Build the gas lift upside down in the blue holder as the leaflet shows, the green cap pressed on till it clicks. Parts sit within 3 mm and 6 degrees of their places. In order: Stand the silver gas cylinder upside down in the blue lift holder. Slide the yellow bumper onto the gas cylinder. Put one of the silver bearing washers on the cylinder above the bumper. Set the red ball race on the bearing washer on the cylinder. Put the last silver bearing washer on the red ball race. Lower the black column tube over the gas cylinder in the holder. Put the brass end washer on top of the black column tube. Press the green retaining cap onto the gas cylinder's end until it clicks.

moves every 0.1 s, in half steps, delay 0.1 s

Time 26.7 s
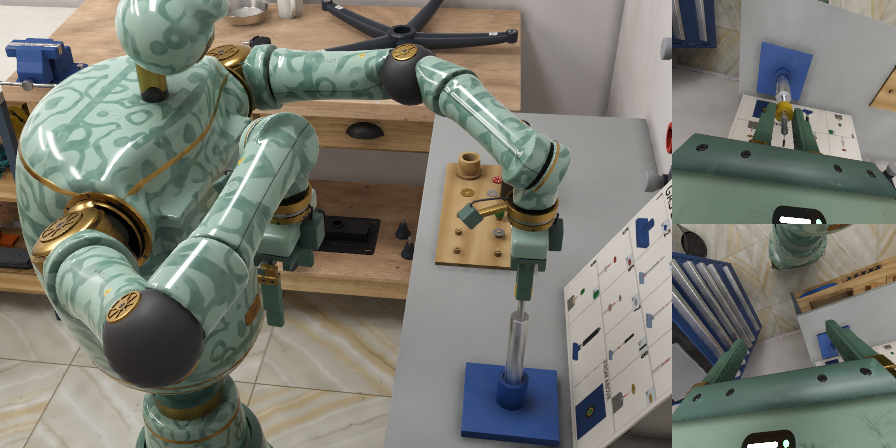C536 R480688468500600501528499596110e452643401 L560715494501600501517499599024e523656556

L500536500
L500528500
L500518500
L499508502
hold
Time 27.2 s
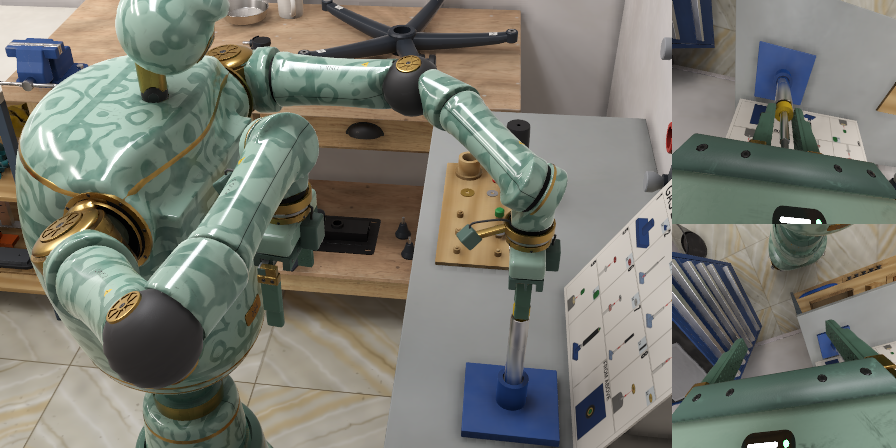C536 R480688468500600501528499596110e452643401 L560723494501600501517499599024e524661556

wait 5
L497498500
hold
hold
hold
L500498500500500500513
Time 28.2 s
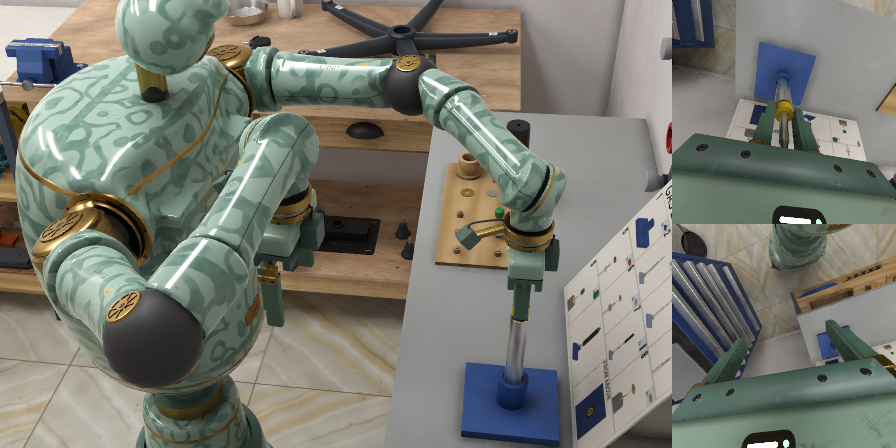C536 R480688468500600501528499596110e452643401 L560723494501600501517499599024e524661556

hold
hold
L499500502
L499488502
L499466502
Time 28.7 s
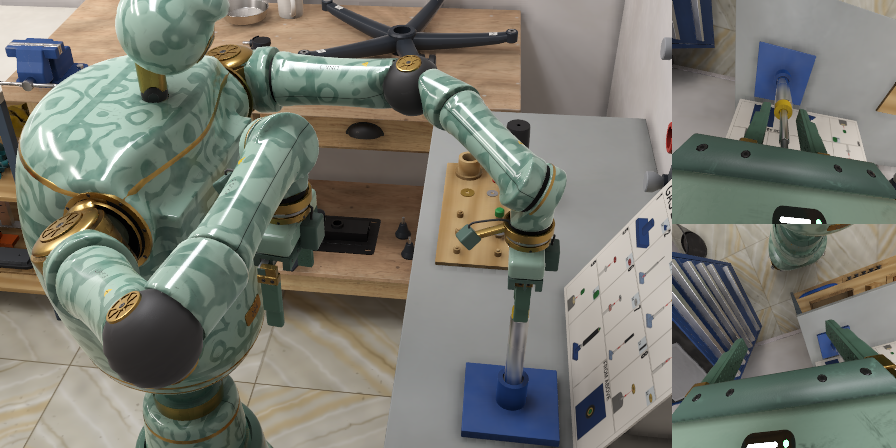C536 R480688468500600501528499596110e452643401 L560723494501600501517499599037e524661556

L486460504500502497500
L464470509499504494500
Re500500500 L447496524498506490500e509468559
L440528544497506487500
L447546565497506487500
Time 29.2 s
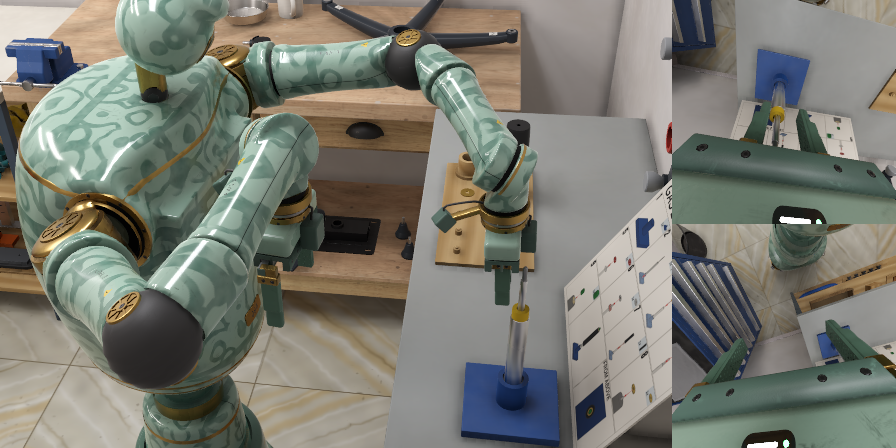C536 R480688468500600501528499596110e452643400 L550719499508600500520499598037e526654568

L464548582497506487500
L482542594498504490500
L495534600498502490500
L505528600498500490500
L510522601499500492500
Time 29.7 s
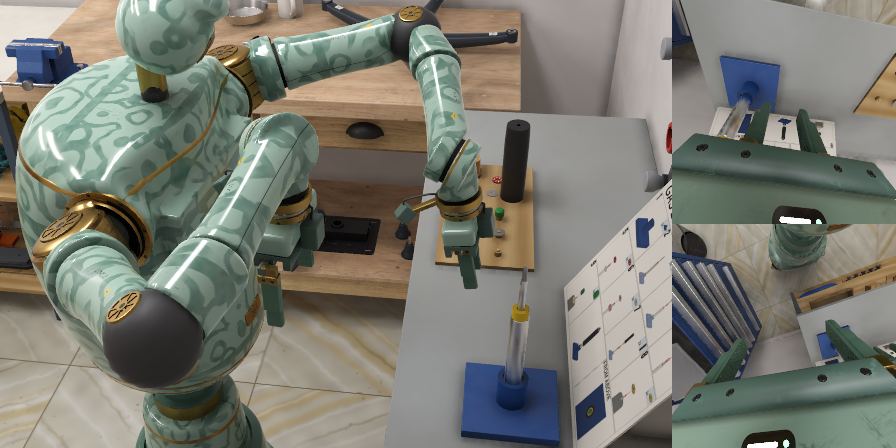C536 R480688468500600501528499596110e452643400 L546729524519598496523499597037e526657596

L514520602499500494500
L519520603498500493500
L520520602499500492500
L517522602499500492500
L517524602499500492500
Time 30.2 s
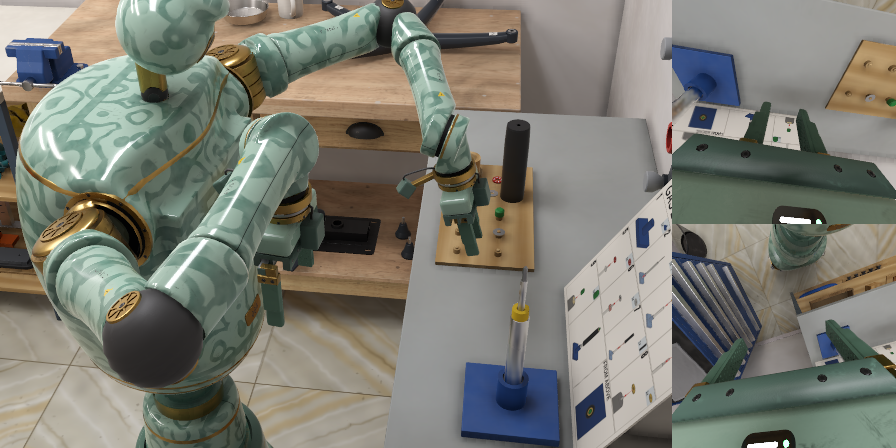C536 R480688468500600501528499596110e452643400 L551735552526596494524500597037e516663622

L518524601499500492500
L517526599499500492500
L514528600499500489500
L514530600499500489500
L512532598498500490500
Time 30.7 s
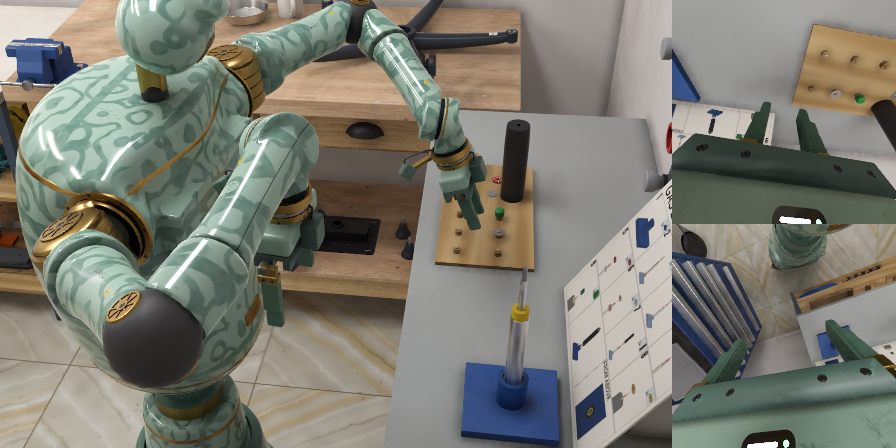C536 R480688468500600501528499596110e452643400 L556743580535593492524499597037e499670642

L515534598498500490500
L515534598498500490500
L516534596498500490500
L518534595499500489500
L522534596499502489500
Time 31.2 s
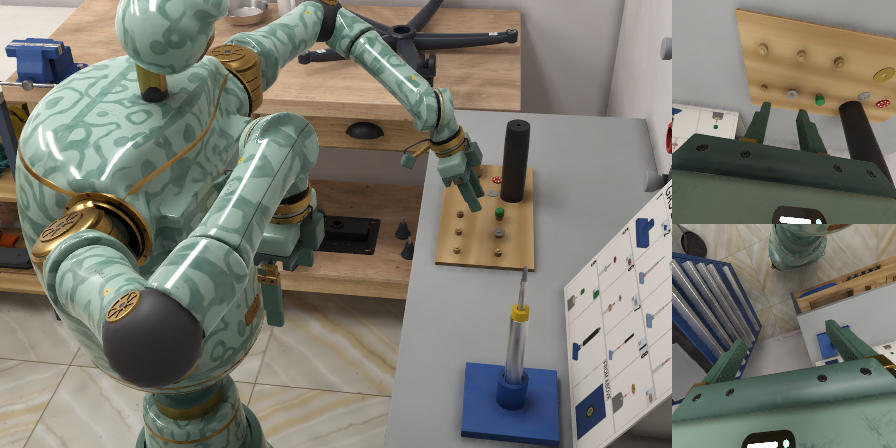C536 R480688468500600501528499596110e452643400 L560752604543590490524500597037e486673650

L525532596498502490500
L529532594498500490500
L533532589498500490500
L535530580498502490500
L534526569498502490500
